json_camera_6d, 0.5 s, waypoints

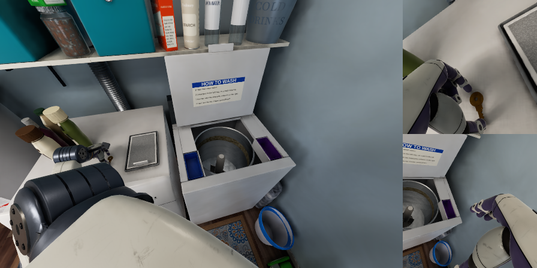R 97 -131 101, 0 68 73, 54 -62 57, 96, tips 15 -12 123, 21 106 124, 4 106 125, -13 107 122, -28 104 102. L -488 127 700, 5 65 76, 41 68 -61, 30, tips 15 -16 124, 15 -78 125, 6 -43 74, -10 -40 66, -21 -39 59. Base. Head 33 47. Camera 1646, 0 -68 -73
{"right": {"position": [0.097, -0.131, 0.101], "rotation": [-0.842, -0.396, 0.368, 0.540, -0.616, 0.573], "gripper": 0.096, "thumb": [0.015, -0.012, 0.123], "index": [0.021, 0.106, 0.124], "middle": [0.004, 0.106, 0.125], "ring": [-0.013, 0.107, 0.122], "little": [-0.028, 0.104, 0.102]}, "left": {"position": [-0.488, 0.127, 0.700], "rotation": [0.910, -0.345, 0.231, 0.412, 0.681, -0.606], "gripper": 0.030, "thumb": [0.015, -0.016, 0.124], "index": [0.015, -0.078, 0.125], "middle": [0.006, -0.043, 0.074], "ring": [-0.010, -0.040, 0.066], "little": [-0.021, -0.039, 0.059]}, "base": [0.000, 0.000, 0.000], "head": [0.570, 0.822]}

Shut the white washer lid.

{"right": {"position": [0.097, -0.131, 0.101], "rotation": [-0.842, -0.396, 0.368, 0.540, -0.616, 0.573], "gripper": 0.096, "thumb": [0.015, -0.012, 0.123], "index": [0.021, 0.106, 0.124], "middle": [0.004, 0.106, 0.125], "ring": [-0.013, 0.107, 0.122], "little": [-0.028, 0.104, 0.102]}, "left": {"position": [-0.468, 0.084, 0.672], "rotation": [0.921, -0.250, 0.300, 0.376, 0.771, -0.514], "gripper": 0.030, "thumb": [0.015, -0.017, 0.124], "index": [0.015, -0.079, 0.125], "middle": [0.006, -0.043, 0.074], "ring": [-0.010, -0.040, 0.066], "little": [-0.021, -0.040, 0.059]}, "base": [0.000, 0.000, 0.000], "head": [0.571, 0.821]}
